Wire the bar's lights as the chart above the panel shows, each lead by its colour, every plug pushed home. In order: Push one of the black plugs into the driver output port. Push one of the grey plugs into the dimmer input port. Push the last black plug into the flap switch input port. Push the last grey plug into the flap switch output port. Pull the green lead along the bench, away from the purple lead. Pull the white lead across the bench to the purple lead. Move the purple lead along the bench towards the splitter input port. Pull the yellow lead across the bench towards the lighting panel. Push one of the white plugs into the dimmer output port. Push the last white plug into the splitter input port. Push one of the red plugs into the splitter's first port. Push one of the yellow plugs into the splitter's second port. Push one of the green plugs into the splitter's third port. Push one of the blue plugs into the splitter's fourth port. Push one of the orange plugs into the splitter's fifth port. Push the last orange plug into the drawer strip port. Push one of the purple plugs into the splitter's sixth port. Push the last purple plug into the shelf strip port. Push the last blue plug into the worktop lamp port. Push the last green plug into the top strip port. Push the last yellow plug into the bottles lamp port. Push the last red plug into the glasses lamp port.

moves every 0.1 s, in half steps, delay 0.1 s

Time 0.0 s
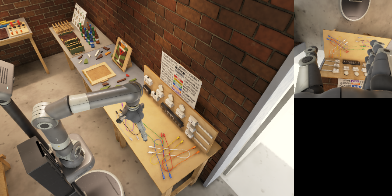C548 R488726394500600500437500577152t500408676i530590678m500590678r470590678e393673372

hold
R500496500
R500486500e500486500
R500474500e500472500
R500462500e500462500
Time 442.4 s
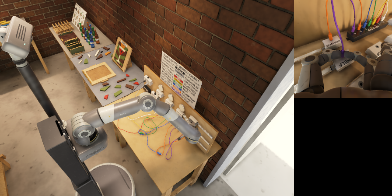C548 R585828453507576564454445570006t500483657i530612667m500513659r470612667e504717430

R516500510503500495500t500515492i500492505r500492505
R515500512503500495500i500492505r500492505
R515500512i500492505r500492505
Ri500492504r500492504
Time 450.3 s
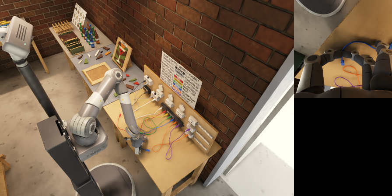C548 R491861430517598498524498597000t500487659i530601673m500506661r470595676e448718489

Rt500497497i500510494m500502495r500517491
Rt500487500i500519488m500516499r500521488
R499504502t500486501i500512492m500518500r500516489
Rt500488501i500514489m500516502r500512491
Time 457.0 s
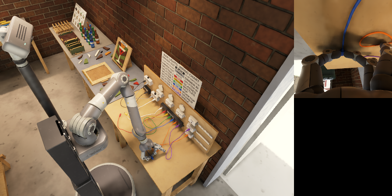C548 R514862412535589469579490560006t500483658i530612667m500512660r470604672e458722485

R499480498r500501500
R501460498t500511494m500484491
R501446502t500512493i500495503m500483490r500499501
R500436506499498502500t500509495i500493504m500487493r500497501
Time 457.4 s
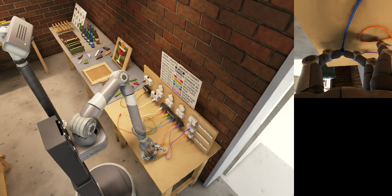C548 R514855412534589469579490560005t500483658i530605671m500512660r470605672e458714483

R502420517501494502500i500493504r500497502
R501408527503492503500t500510494i500494503m500485491r500496502e478388472
R501408535503492503500t500512493i500496502m500482489r500496502
R502410540503492503500t500513492i500497501m500480487r500498501
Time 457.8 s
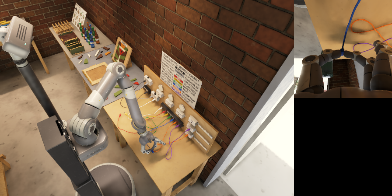C548 R514836418535590473576490564005t500483658i530597675m500512660r470600674e454691477

R502414542503492503500t500514491i500499500m500479486r500498501
R502416540503492505500t500515491i500501499m500478486
R503418538503490505500m500477485r500499500
R504416538503490505500
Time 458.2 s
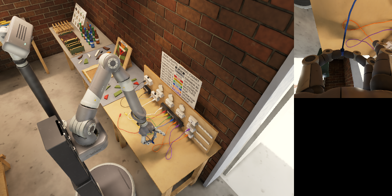C548 R514817427534591478571490569005t500483659i530597675m500512660r470598675e450665460

R504414540503492503500t500516490m500476484r500499500e481408390
R507410545503488503500e469424397
R510406556505478503500t500517489i500499501m500475483e467434396
R520412565508470500500m500474482r500499501
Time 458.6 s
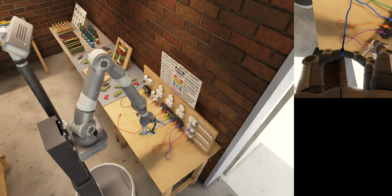C548 R516797438534593485563489577005t500483659i530597675m500512660r470597675e443647436

R534450560512458495500
R546494555513450491500
R551528549515446489500i500498501r500498500
R553544541517446490500
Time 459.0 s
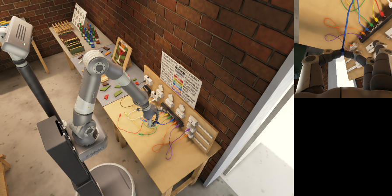C548 R525793451541591507532479592005t500483659i530596676m500512660r470596676e447646430

R553548534519446490500
R553548536521446491500
R554550539522446495500
R556550539523446498500
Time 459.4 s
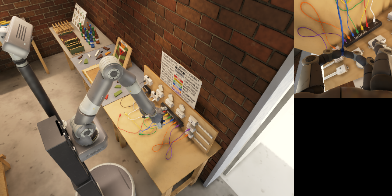C548 R536803460538586535492466594005t500483659i530595676m500512660r470595676e466655427

R558548538523450500500
R560546538520456501500
R561544543518460503500e581584490
R559540542517466505500e568586499
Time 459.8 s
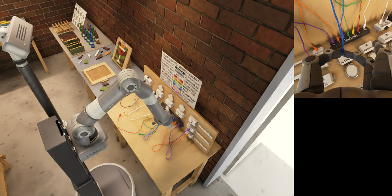C548 R549812469522579557462453580005t500483659i530595676m500512660r470595676e486671422

R549534533513474505500e554574500
R535526524509482504500
R517514513t500515490i500499500m500476484r500499501
R505506505t500512492i500497501m500481488r500497502
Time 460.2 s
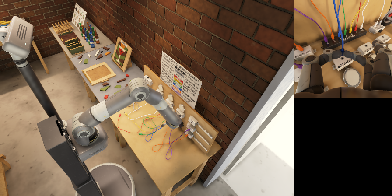C548 R557818474511576564452447570005t500483659i530594677m500512660r470595676e494684422

Rt500509495i500496501m500486493r500495502
Ri500499501r500498501
Ri500501500r500501500
Ri500502499m500486492
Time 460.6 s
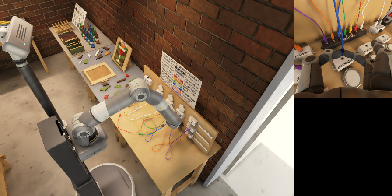C548 R558818475511576565453447570005t500483659i530593677m500512661r470593677e494684422

hold
R502500501500498500500
R509498506500494500500r500501499
R516496510499490502500
R519498513
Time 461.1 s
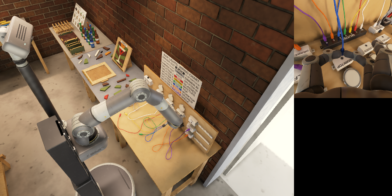C548 R559817476508576565450447568005t500483659i530594677m500512661r470594677e495685423

R519500513
R516500510
R513500507
R509500506
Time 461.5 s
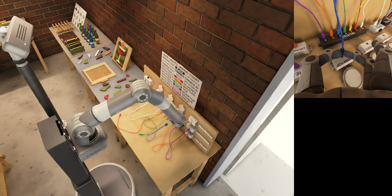C548 R563817478507576565450447568005t500483659i530594677m500512661r470594676e496688424

R507500506
R507500506
R507500506
R507498506
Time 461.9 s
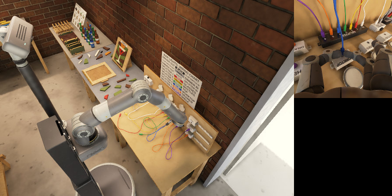C548 R564817480507576565450447568005t500483659i530594677m500512661r470594676e496689425

R509498506t500510494i500501500m500484489
R508498508t500511493m500481488
R510498509t500513492m500479486
R510500509t500515491m500477484
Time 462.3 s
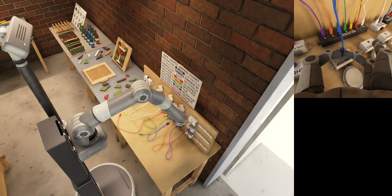C548 R565817480507576565450447568005t500483659i530595676m500512661r470594676e496690425

R512498511t500516490m500475482
R513498512t500517489m500474481
R515500514
R515500514
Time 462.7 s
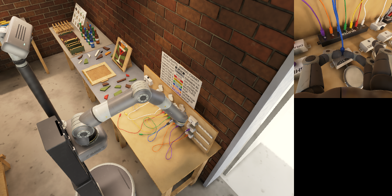C548 R566817481507576565450447568005t500483659i530595676m500512661r470594676e497691426

R513500514
hold
hold
hold
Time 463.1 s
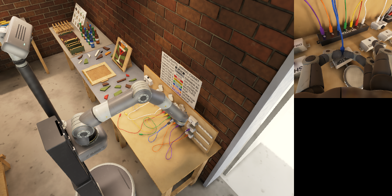C548 R567817481507576565450447568005t500483659i530595676m500512661r470594676e497691426

hold
hold
R503500505t500512493m500481488
R499500502t500504498m500494497
Rt500499500m500501500
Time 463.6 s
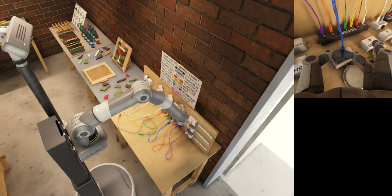C548 R567817481507576565450447568005t500483659i530595676m500511661r470594676e497691426

R498498499500498500500t500497500m500502500
R488486489t500496500m500504500
R476474473500502500500t500495500i500502499m500506500r500502499
R461466461498510499500t500493499i500516492m500510500r500515492
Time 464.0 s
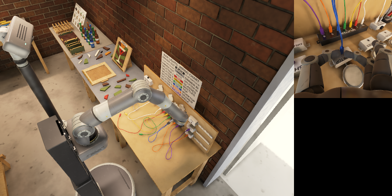C548 R565814479507576565450447568012t500480659i530595676m500515661r470595676e495687425

R447466459494518498500t500495499i500519489r500520489
R433478472490534497500i500516490r500520488
R425492487488546499500i500512491r500516489
R428500492487544501500i500512491r500510492
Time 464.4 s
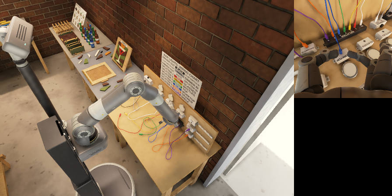C548 R551809472523579556467452581024t500475658i530615665m500523661r470618663e484670424

R438502492489538501500i500509493m500500499r500506495e455458513
R446502494489536501500r500502498
R446502494489536501500i500502498r500504496
R443502496489536503500t500501500r500503497
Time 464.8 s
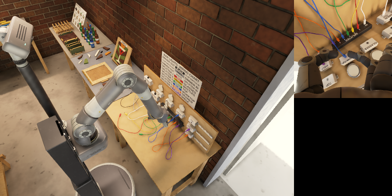C548 R539810470537583542493458590025t500475658i530624658m500523660r470622659e473662431

R445500496489538503500
R448498493491538504500i500503497r500504496
R446500492491538504500
R446500494491540504500
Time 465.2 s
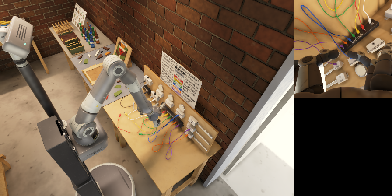C548 R527810468543587524521464591024t500475658i530622659m500523660r470622659e458659445

R445500498490542506500
R447500497490544506500
R450504495490548506500
R455508499492552506500
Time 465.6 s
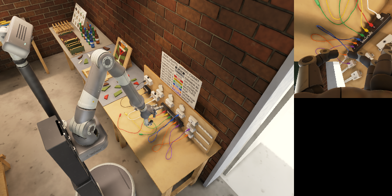C548 R514810466543590504552472581024t500476658i530622659m500523660r470622660e441660458

R468514504495554505500
R480518505495554503500
R488518505495556503500
R490518506495556503500
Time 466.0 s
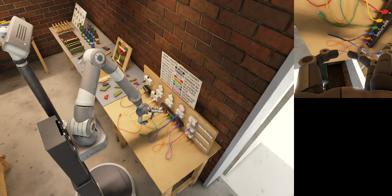C548 R508814465537592484582477553024t500476658i530622659m500523660r470622660e429668471

R490520506495554503500
R491520504497554503500
R491520502497554503500
R492520500497554503500
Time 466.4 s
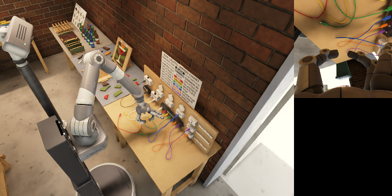C548 R506818466524592468597480515024t500476658i530622659m500523660r470622660e426679480

R489520501498554506500
R491520502501556504500
R492520500501556504500
R490520497500554506500
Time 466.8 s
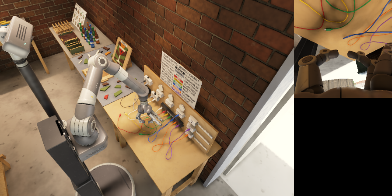C548 R503823466506592461595483473024t500476658i530622659m500523660r470622660e430688484

R490520497500554506500
R490520499501554504500
R490520499503554505500
R490520497503554505500
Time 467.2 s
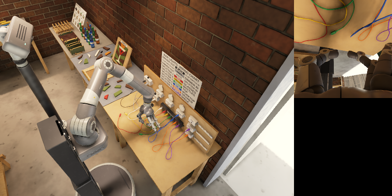C548 R500827466486592463576486437024t500476658i530622659m500523660r470622660e438695486

R490520497505554503500
R489520495505554503500
R489522495503554503500
R491528496503554505500
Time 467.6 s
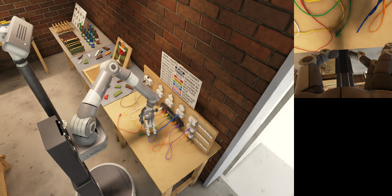C548 R497832465471592475544489411024t500476658i530622659m500523660r470622660e447699484

R493540496502550507500
R495548495500546506500
R496558493500542506500
R498562493500540508500
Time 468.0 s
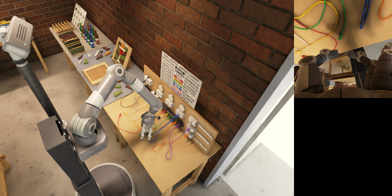C548 R495843465460591488509491401024t500476658i530622659m500523660r470622660e456707483

R500554494500532506500e537552493
R501542496501524504500
R499524498501514502500
R499508498
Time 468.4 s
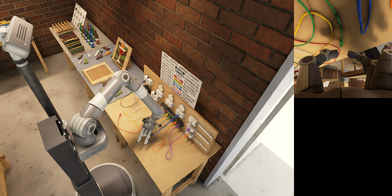C548 R495852464454589496491490401024t500476658i530622659m500523660r470622660e463716481

R501502498
R500500500500500500500
R500500500
hold
hold
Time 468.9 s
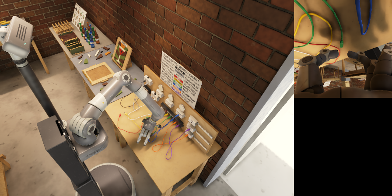C548 R495852464454589496490491401024t500476658i530622659m500523660r470622660e463717481

R494512500
R487526503500502500500
R485534502
R489534501
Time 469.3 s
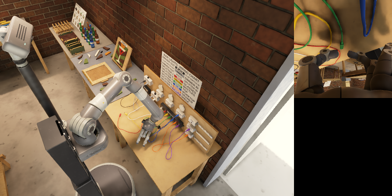C548 R493857464454589496490491401024t500476658i530622659m500523660r470622660e463720482

R494532500
R498526501
R502516501
hold
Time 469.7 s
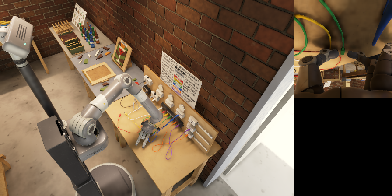C548 R492863464454589496490490401024t500476658i530622659m500523660r470622660e464724482

hold
Rt500502500i500502498m500498500r500503497
Rt500505500m500495500
hold
Rt500504500i500503497m500495500
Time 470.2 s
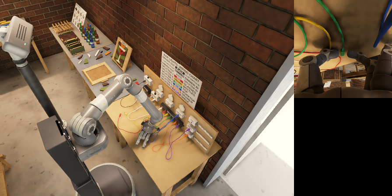C548 R492863464454589497489491401018t500478658i530621660m500520660r470621660e464724482

Rt500503500m500495500
Rt500503500m500495500
Rt500503500m500495500
Rt500504499m500495500
